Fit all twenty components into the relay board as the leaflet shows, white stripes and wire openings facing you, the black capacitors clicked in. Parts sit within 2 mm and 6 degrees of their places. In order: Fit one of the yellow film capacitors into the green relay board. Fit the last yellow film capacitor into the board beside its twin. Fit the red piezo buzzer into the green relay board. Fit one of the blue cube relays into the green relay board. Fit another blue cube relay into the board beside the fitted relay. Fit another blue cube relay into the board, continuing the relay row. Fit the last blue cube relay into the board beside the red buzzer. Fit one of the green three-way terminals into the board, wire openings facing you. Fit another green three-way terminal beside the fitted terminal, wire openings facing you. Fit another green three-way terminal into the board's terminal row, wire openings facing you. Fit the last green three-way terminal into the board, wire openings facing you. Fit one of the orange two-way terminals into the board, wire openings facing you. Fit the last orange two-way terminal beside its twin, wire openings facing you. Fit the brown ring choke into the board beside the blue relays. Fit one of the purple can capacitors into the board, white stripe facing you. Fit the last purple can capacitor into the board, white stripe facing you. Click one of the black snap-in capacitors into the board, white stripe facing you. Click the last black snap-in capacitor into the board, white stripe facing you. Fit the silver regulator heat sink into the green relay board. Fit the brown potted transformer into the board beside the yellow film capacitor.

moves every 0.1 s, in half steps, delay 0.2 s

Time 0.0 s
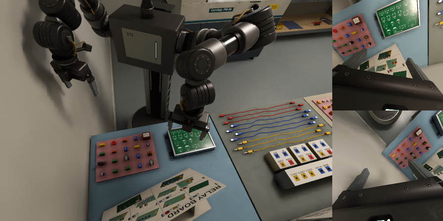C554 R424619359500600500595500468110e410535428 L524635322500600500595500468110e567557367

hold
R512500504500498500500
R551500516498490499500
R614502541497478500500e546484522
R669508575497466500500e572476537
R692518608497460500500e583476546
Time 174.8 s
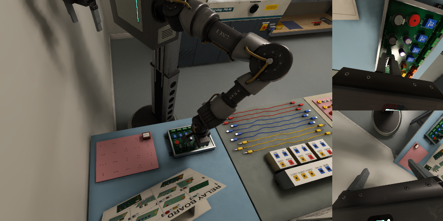C554 R428579405500600500588500452110e420483470 L548691338507600502477500597011e578570344

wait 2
L500502500
L502506501
L502510501
L500512503
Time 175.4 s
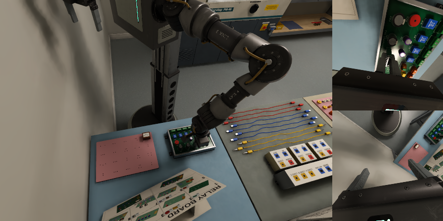C554 R428579405500600500588500452110e420483470 L548691337507600502477500597011e577570344

L499508502
hold
hold
L500502500500500500510
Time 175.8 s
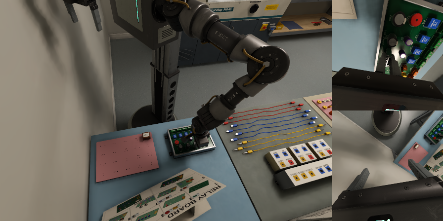C554 R428579405500600500588500452110e420483470 L548693338507600502477500597011e577571343

L500502500500500500505
hold
hold
hold
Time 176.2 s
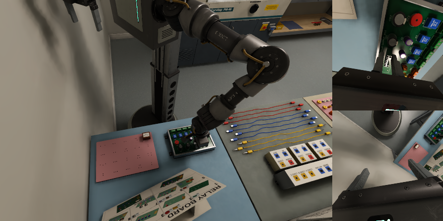C554 R428579405500600500588500452110e420483470 L548693338507600502477500597017e577571343

hold
L499492502
L500478500
L500462500
L500450500
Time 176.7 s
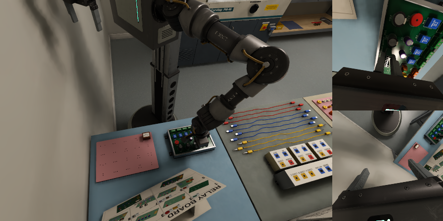C554 R428579405500600500588500452110e420483470 L548693338507600502477500597016e577571343

L493454502500500500527e523482520
L485472504
L467490507
L446498509
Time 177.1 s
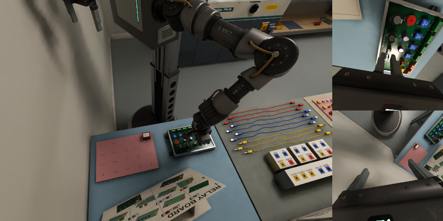C554 R428579405500600500588500452110e420483471 L547684338507600501477500597016e581567347

L424502515500500503500
L404502518
L395500523499500504500
L386498524e426542449
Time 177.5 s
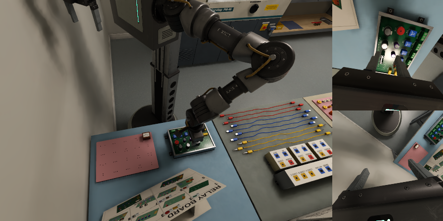C554 R428579405500600500588500452110e420483471 L537683340506600501476500597043e577570344

L389500524e414540448
L388500523500502503500e405540450
L390502522499500504500
L392500521
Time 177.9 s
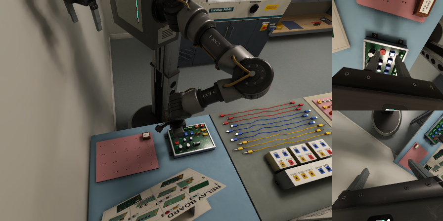C554 R428579405500600500588500452110e420483470 L516683344504600501476500597043e562579334

L399506521498500503500
L413520519
L432534517500500503500
L449542511
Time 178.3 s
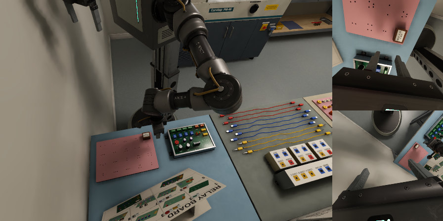C554 R428579405500600500588500452110e420483470 L492684349501600500477500597043e538589326

L468538506
L485528504
L496514502
L499506502
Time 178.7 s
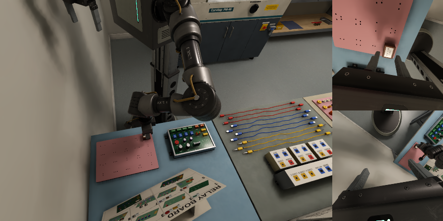C554 R428579405500600500588500452110e420483470 L482691351500600500477500597043e530594325

hold
hold
hold
hold
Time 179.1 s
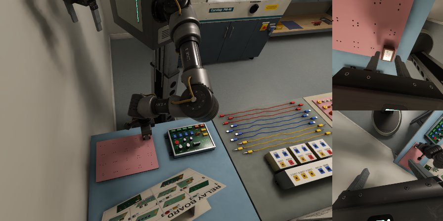C554 R428579405500600500588500452110e420483470 L482693351500600500477500597043e529595326

hold
hold
L502500501
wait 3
L500508500
L500516500
L502524501
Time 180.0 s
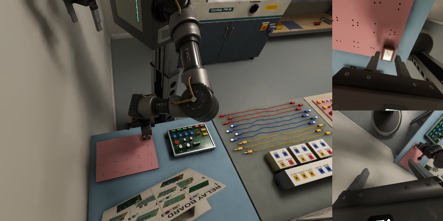C554 R428579405500600500588500452110e420483470 L482693352500600500477500597043e530595326

L500526500
L500522500
L499512502499500502485
L499504502
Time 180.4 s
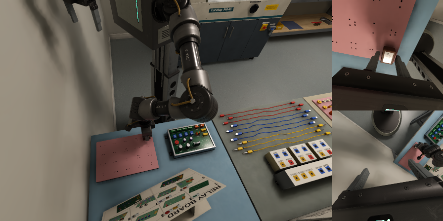C554 R428579405500600500588500452110e420483470 L482698352500600500477500597043e529598327

hold
hold
L500500500
hold
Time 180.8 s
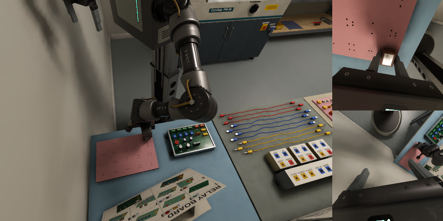C554 R428579405500600500588500452110e420483470 L482699352500600500477500597034e529599327

L500498500
L500486500
L500466500500498500500e499476492
L508436499500490500500
L518414499500478500500
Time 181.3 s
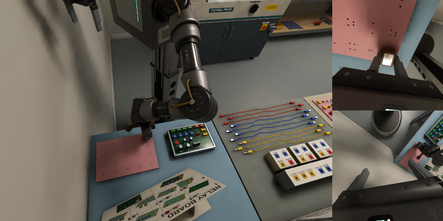C554 R428579405500600500588500452110e420483470 L482697351500600500476500597034e530597326

L540416497501456498500
L559434495501434498500
L579464492501412498500
L591486489500398500500
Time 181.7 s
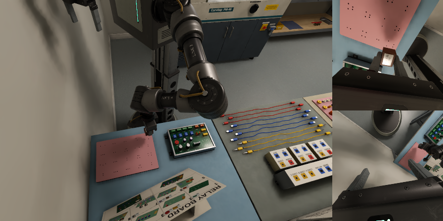C554 R428579405500600500588500452110e420483470 L489681351500600500450500586034e539587325

L598498489500390500500
L598500489500388500500
L598498489500388500500
L600498490500388500500
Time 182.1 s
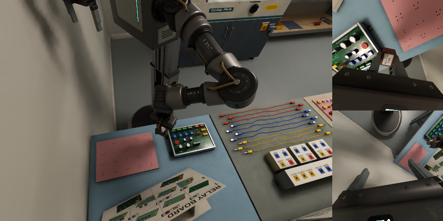C554 R428579405500600500588500452110e420483470 L506679349500600500408500538034e555582330

L600498490500386500500
L598500489500388500500
L598500489501388498500
L598498489501388498500e559456555
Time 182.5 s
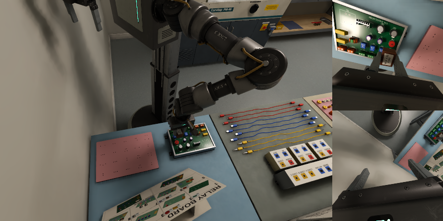C554 R428579405500600500588500452110e420483470 L529679346499600500412500452034e576570343

L596498490498390499500e550464553
L593498490498394499500e543464550
L584500491500406500500e535470544
L572502491500420500500
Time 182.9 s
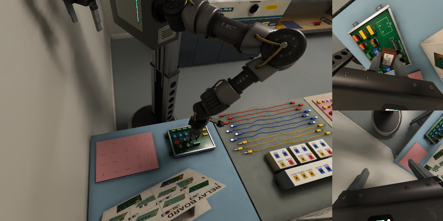C554 R428579405500600500588500452110e420483470 L546680344500600500463500407034e585564351

L552518494500438500500
L538532496500456500500
L520544497500474500500
L508544499500488500500
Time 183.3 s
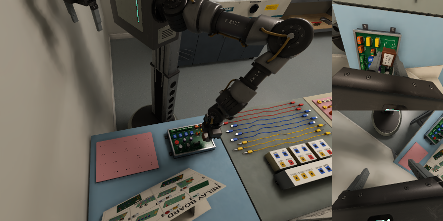C554 R428579405500600500588500452110e420483470 L559682342500600500514500401034e590559358

L502534501
L502520501
hold
L500502503
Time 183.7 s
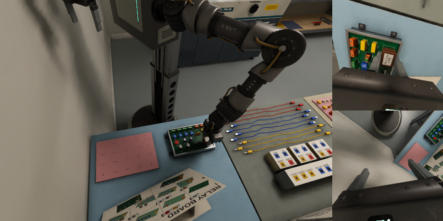C554 R428579405500600500588500452110e420483470 L561690342500600500523500403034e587563354

hold
hold
hold
hold
hold
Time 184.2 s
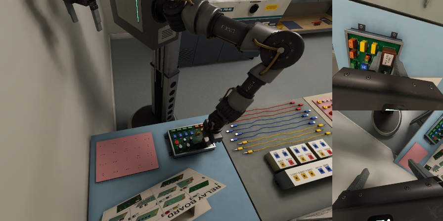C554 R428579405500600500588500452110e420483470 L562691342500600500523500403034e586564353

L497498500
hold
hold
L500498500
